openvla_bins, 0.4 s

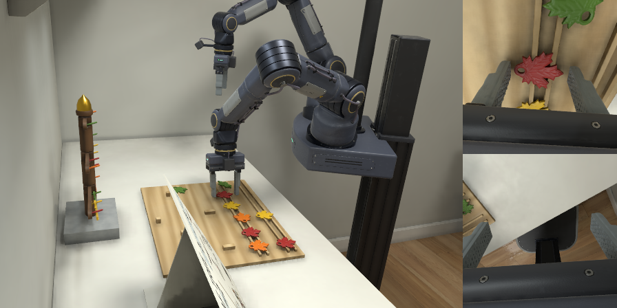R -35 -234 1462, -6 93 36, 12 -35 93, 110. L -19 117 1269, 0 98 20, 95 -6 31, 63. Base. Camera 591, 6 -93 -36

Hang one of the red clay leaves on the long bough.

128 128 128 128 128 128 255 128 129 128 128 128 128 113 128 128 128
